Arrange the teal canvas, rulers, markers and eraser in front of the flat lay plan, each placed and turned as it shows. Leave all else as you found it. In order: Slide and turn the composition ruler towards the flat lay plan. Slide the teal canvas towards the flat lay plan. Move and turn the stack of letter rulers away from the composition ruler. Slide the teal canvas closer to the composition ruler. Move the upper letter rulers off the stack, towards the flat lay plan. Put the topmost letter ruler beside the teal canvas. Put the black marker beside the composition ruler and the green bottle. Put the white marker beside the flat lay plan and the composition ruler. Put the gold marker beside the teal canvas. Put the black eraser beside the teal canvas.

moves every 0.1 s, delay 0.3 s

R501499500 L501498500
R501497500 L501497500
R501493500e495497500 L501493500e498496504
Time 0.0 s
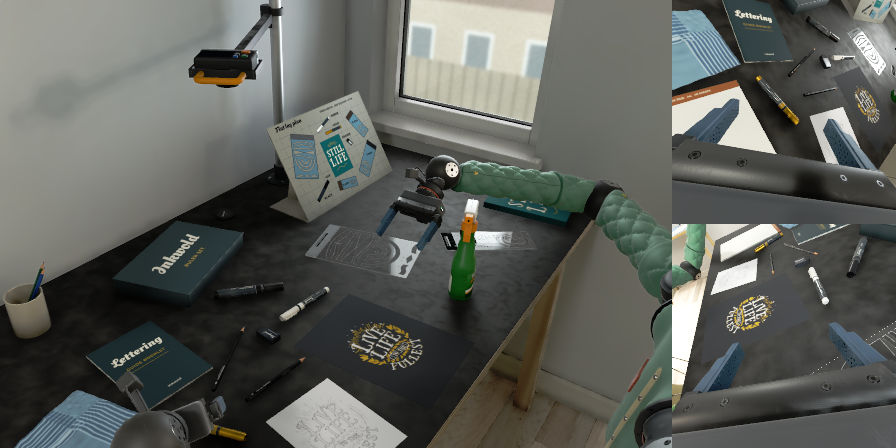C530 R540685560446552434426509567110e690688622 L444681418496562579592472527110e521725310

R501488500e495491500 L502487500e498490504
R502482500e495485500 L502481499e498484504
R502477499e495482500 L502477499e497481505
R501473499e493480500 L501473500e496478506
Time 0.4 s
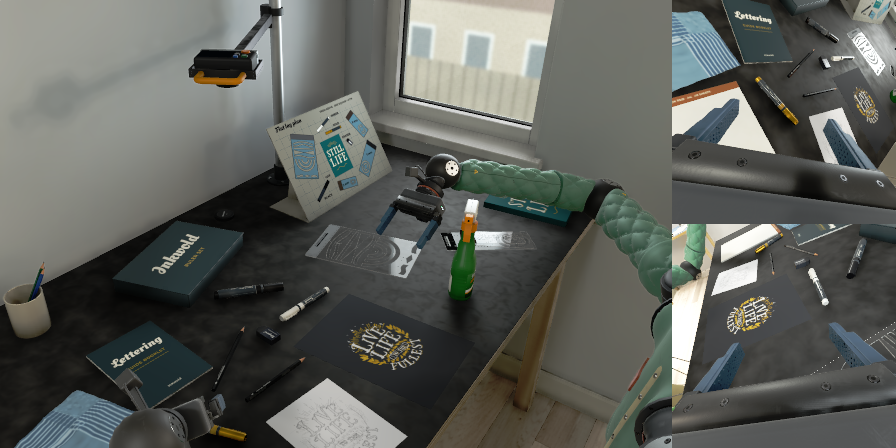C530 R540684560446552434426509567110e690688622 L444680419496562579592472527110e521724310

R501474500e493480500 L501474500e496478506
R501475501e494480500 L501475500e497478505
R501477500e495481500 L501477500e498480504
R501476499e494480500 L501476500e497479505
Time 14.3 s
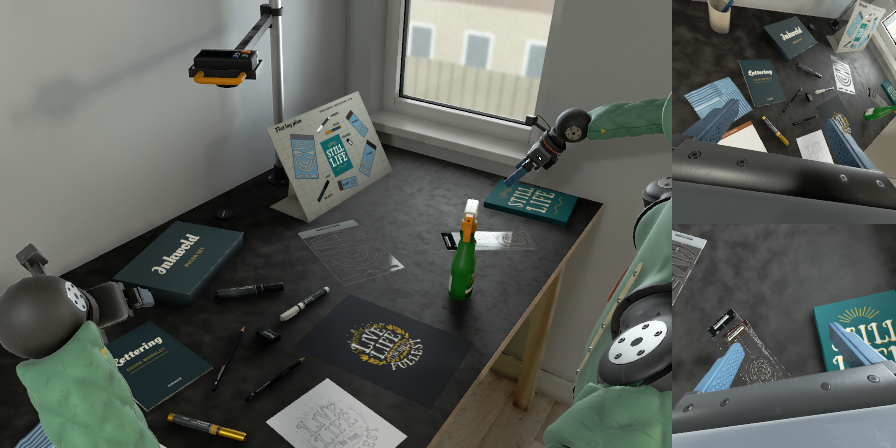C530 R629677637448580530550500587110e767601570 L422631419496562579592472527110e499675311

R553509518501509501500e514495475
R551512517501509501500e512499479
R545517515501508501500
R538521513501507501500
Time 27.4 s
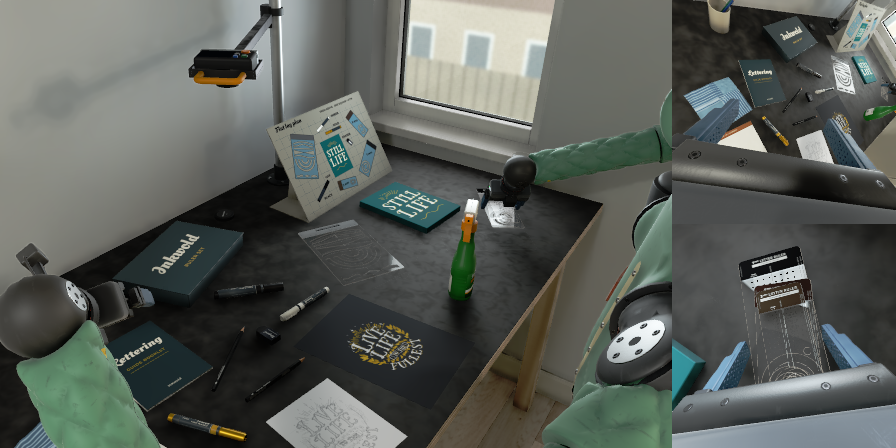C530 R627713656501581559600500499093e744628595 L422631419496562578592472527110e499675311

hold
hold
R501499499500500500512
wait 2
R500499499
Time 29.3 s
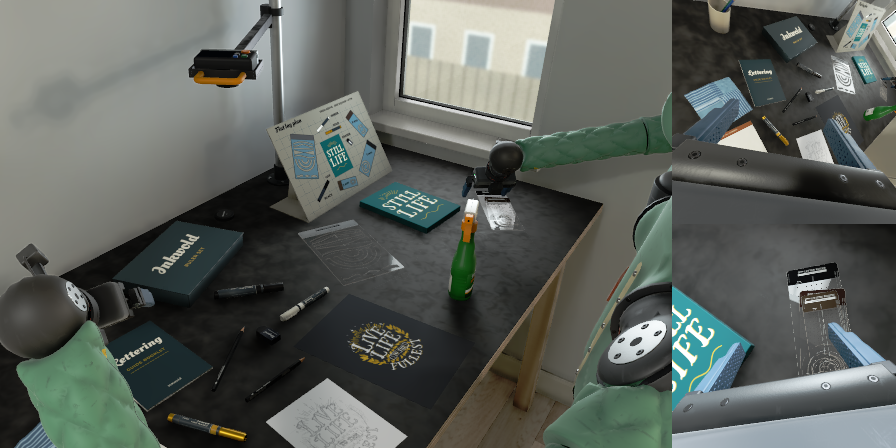C530 R610699653495580560600500509108e737627600 L422631419496562578592472527110e499675311

R449487490502491501500
R453490491502492501500
R459493492502493501500e462496516
R470498493501494501500e470496513
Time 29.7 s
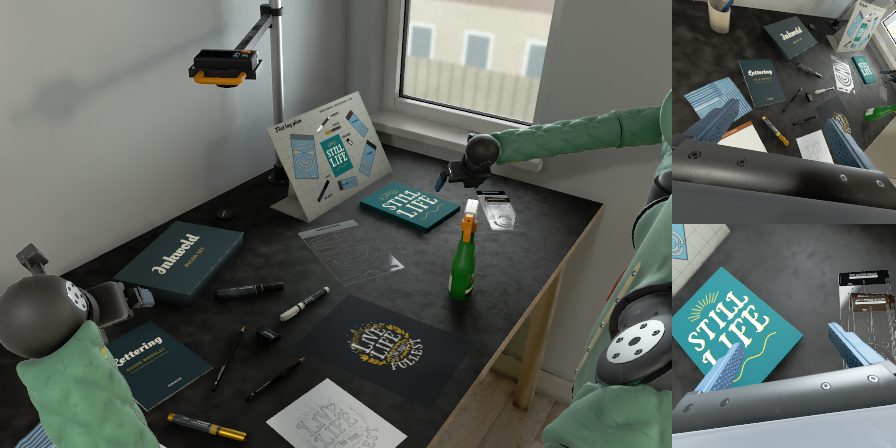C530 R588692649486578561598500522108e722626609 L422631419496562578592472527110e499675311

R481501495501496500500
R491502497
hold
hold
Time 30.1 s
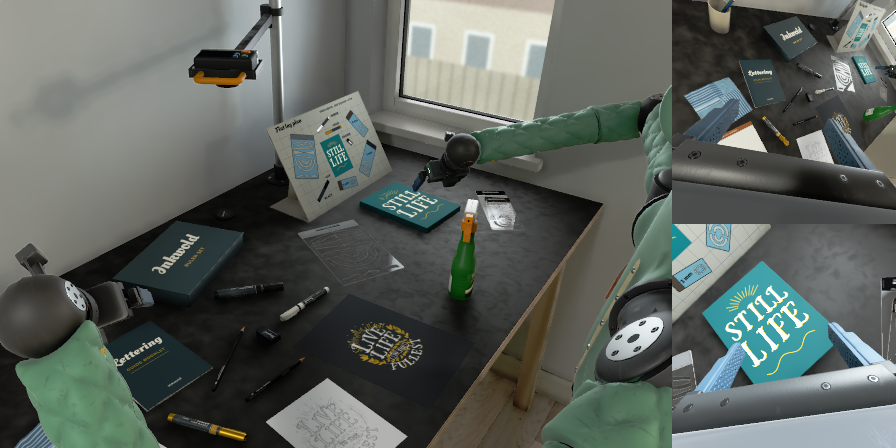C530 R573691646480577561595500531108e709625615 L422631419496562578592472527110e500674310

hold
R499513504500499501500
R497529507
R498535507
R499532505
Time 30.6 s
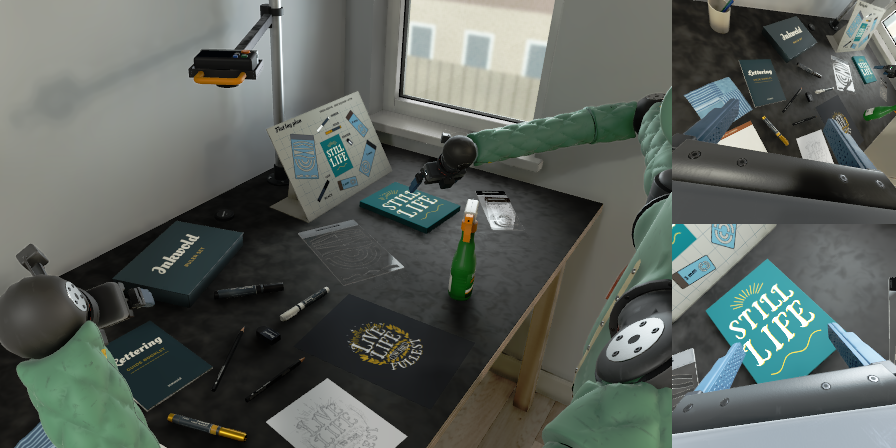C530 R571692646480577561595500532108e707625615 L423631419496562578592472527110e500674310

R501523502
R501513500
R501506499500499500500e490499504
R500503499
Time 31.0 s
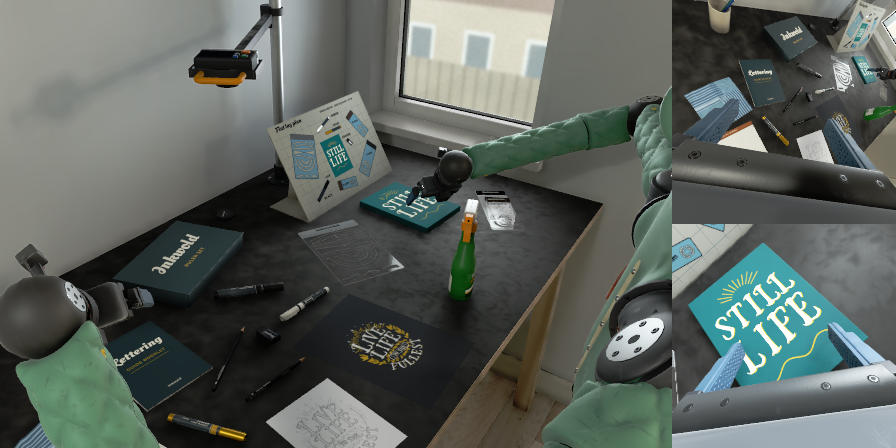C530 R570705649479576561594500533108e703627616 L422631419496562578592472527110e500674310

hold
hold
hold
hold
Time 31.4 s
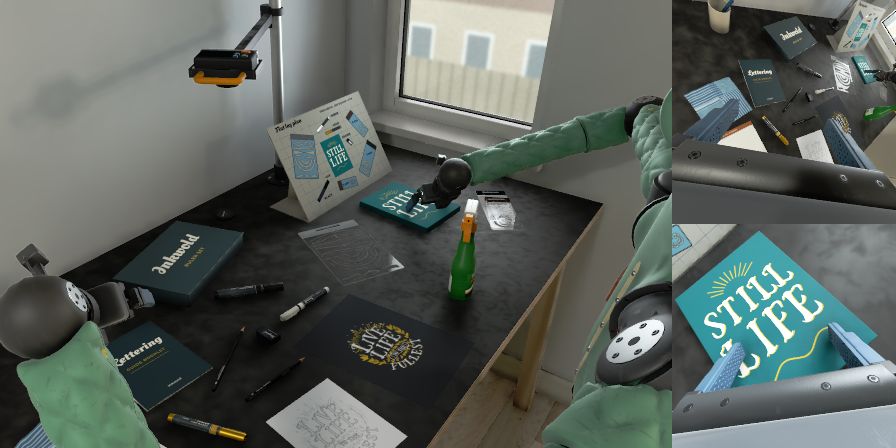C530 R570709649478576561594500533108e702627617 L423631419496562579592472527110e499675311

R503502492
R506502484
R509502475
R510502471
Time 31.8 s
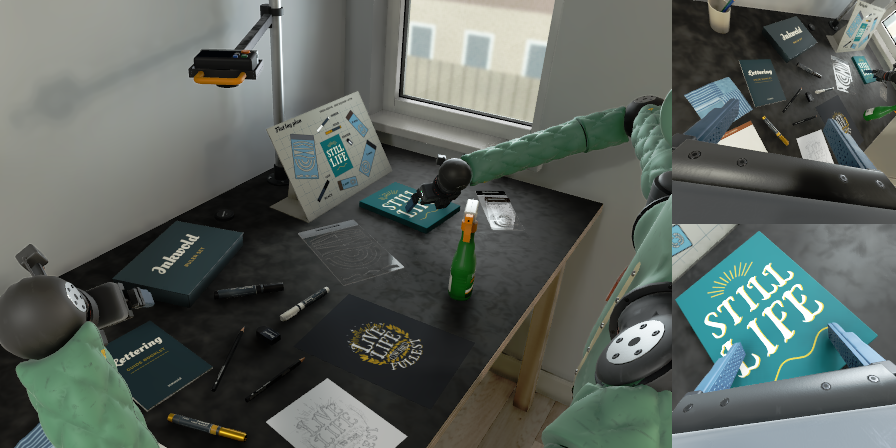C530 R570709649478576561594500533108e702627617 L422631419496562579592472527110e499675311

R511502468
R511502466
R510502468
R509502472
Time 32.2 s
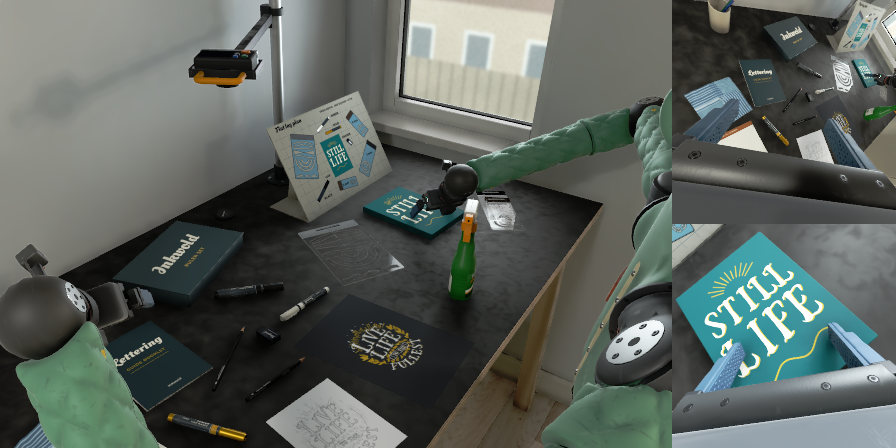C530 R573709638478576561594500534108e704628616 L422631419496562579592472527110e499675311

R508502476
R507502480
R506502486
R505502489
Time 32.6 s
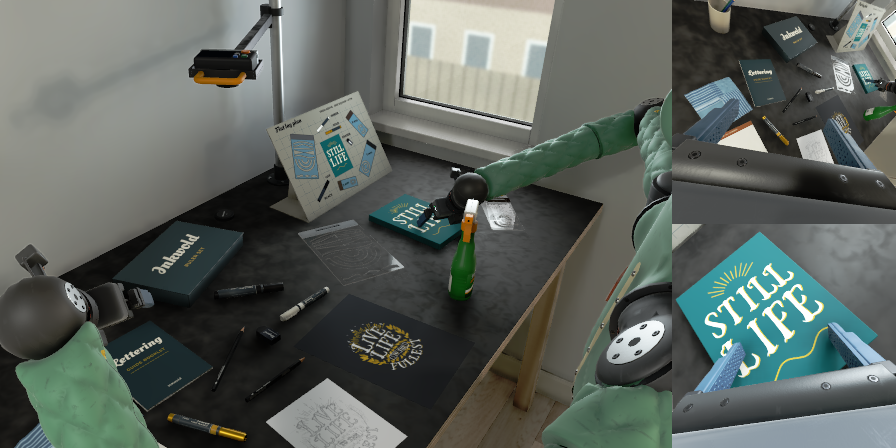C530 R576709626478576561594500534108e706628615 L422631419496562579592472527110e499675311

R503502494
hold
hold
R508492502499503500500
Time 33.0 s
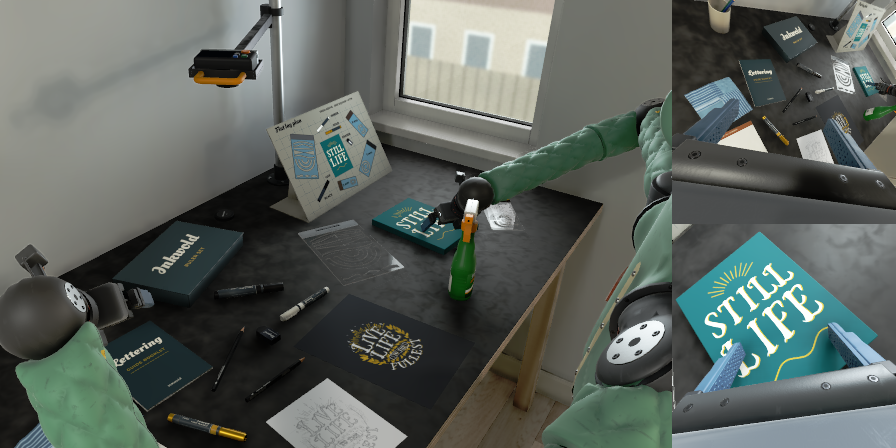C530 R578709621478576561594500534108e707628615 L422631419496562579592472527110e499675311

R518482507500505500481
R533478515501509500500
R546483521502513501500
R553488525503515501500
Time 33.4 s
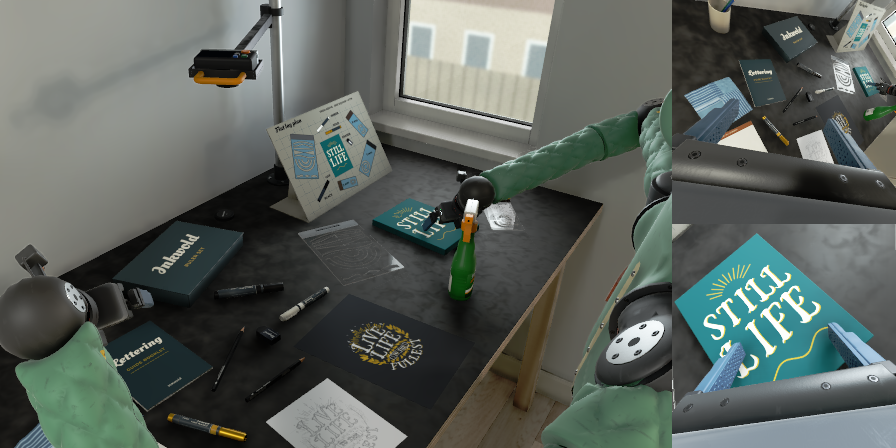C530 R580707621480576562595500531108e708628615 L422631419496562578592472527110e499675311

R555492525503515500500
R553496525502515500500e530501482
R552498525503515500500e529502482
R547500522503514500500e523503485
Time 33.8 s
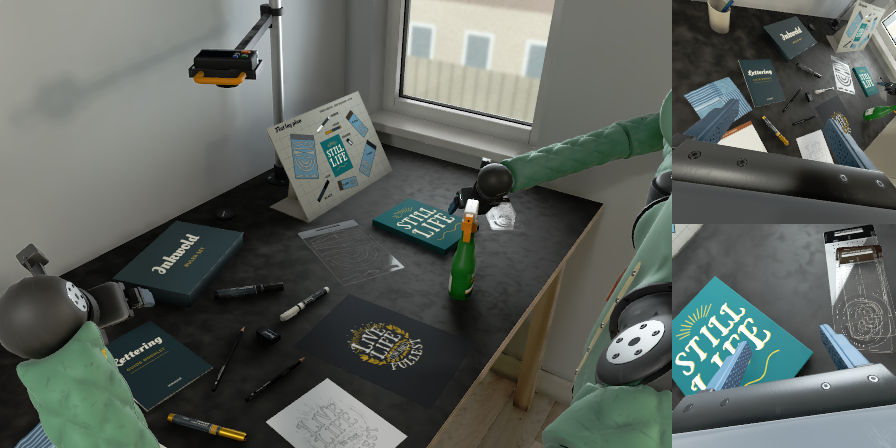C530 R599701630491574566599500513089e724627608 L423631419496562579592472527110e499675311

R541502519502512500500
R531505514502509499500
R521505509501506499500
R510503504
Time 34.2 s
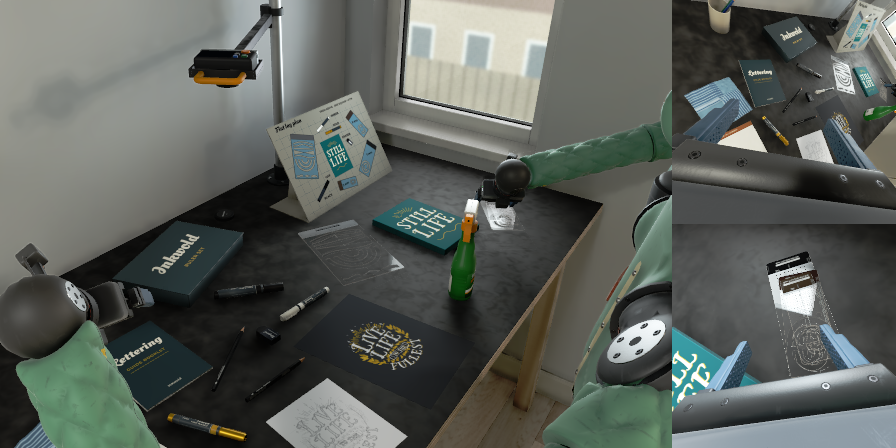C530 R620701641505572569600501492089e738628600 L422631419496562578592472527110e499675311

R504501501500501500500
hold
hold
hold
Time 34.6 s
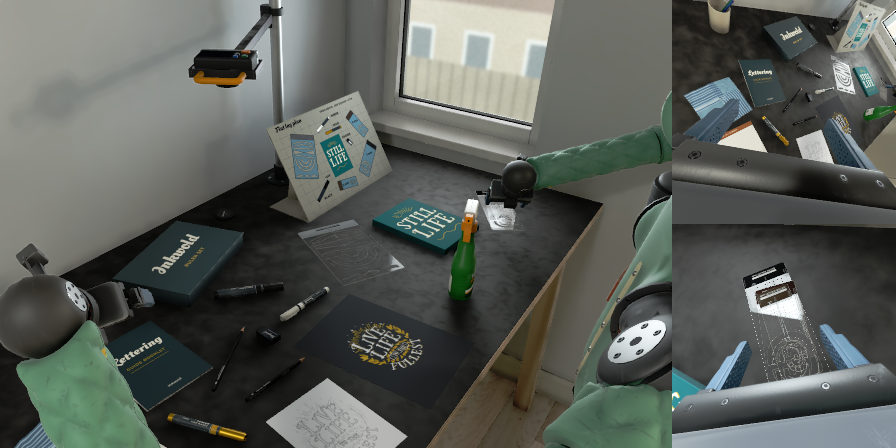C530 R627703645510571569599500485089e742627597 L422631419496562578592472527110e499675311

hold
R501506510501499500500
R501513520501497500500
R501518520500497500500
R501518513500498500500
R501514507
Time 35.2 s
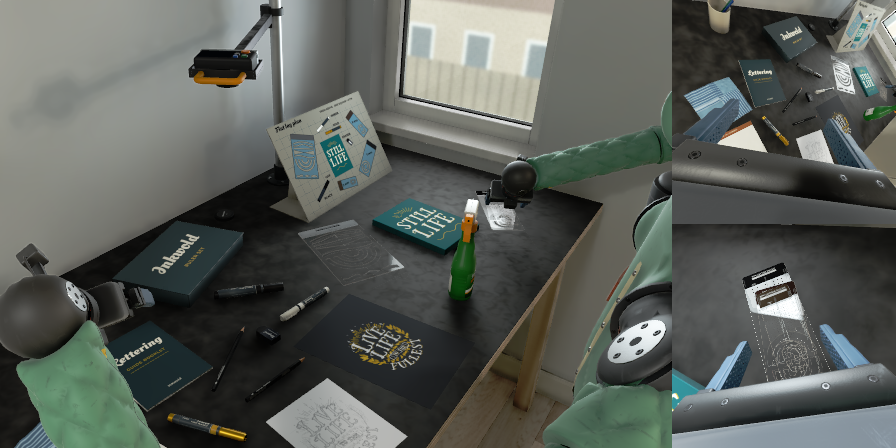C530 R627704646510571570599500486089e742627597 L423631419496562578592472527110e499675311

R500507501
R500503499
R501502499
hold
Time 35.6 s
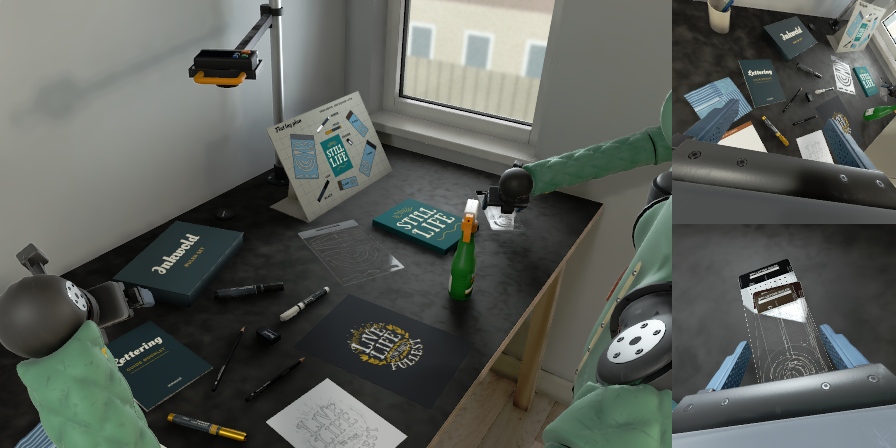C530 R627712653508571570599500489089e740627598 L422631419496562578592472527110e499675311

hold
hold
R501501499499499500485
hold
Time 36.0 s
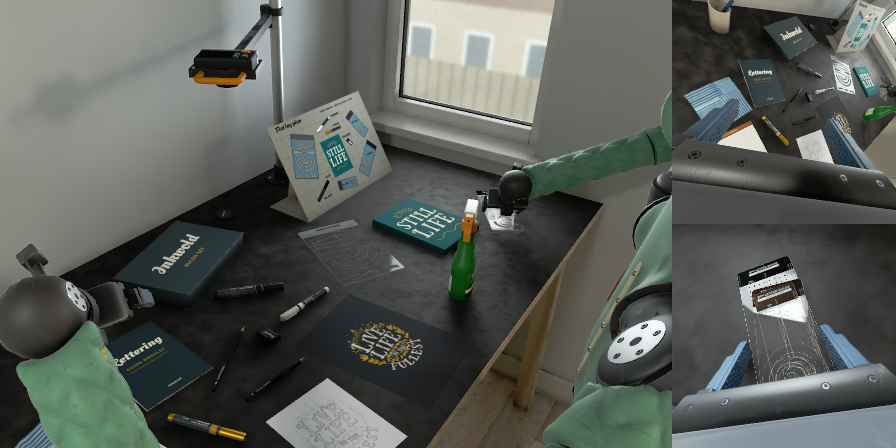C530 R627713653508570571599500489089e739627599 L422631419496562579592472527110e499675311

R501501499500500500500
hold
R501501500
hold
hold
